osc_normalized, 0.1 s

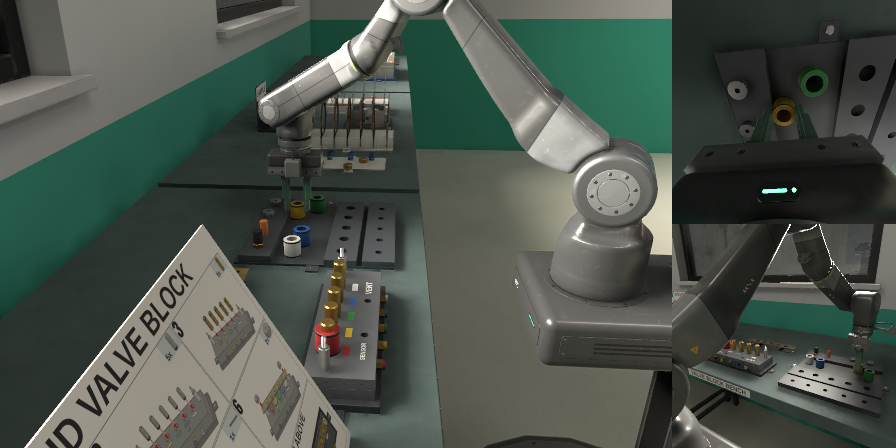R 611 -260 857, 0 0 -100, -100 1 0, 31. Base. Camera 413 902 1316, 9 -91 -40, -100 -9 -1

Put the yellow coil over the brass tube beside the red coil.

[0.002, 0.001, 0.018, 0.000, 0.000, 0.000, 0.62, 0.000, 0.000, 0.000]
